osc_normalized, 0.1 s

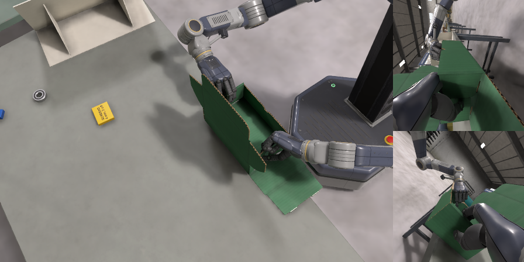R 583 -128 847, 18 51 -84, -8 86 50, 5, tips 15 47 122, 23 68 124, 6 66 125, -10 42 56, -22 41 51. L 609 99 833, 73 -21 -65, 12 98 -18, 0, tips 14 -43 122, 16 -54 126, 6 -46 63, -10 -43 56, -22 -42 51. Base. Camera 978 465 1989, -20 -42 -88, -83 56 -8

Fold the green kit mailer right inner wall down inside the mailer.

[-0.001, 0.005, -0.004, -0.107, 0.002, -0.025, 1.00, 0.000, 0.000, 0.000, 0.000, 0.000, 0.000, 0.000, 0.000, 0.000, 0.000, 0.000, 0.000, 0.000, 0.000, 0.000, 0.000, 0.000, 0.000, 0.000, 0.000, 0.000, 1.00, 0.000, 0.000, 0.000, 0.000, 0.000, 0.000, 0.000, 0.000, 0.000, 0.000, 0.000, 0.000, 0.000, 0.000, 0.000, 0.000, 0.000, 0.000]
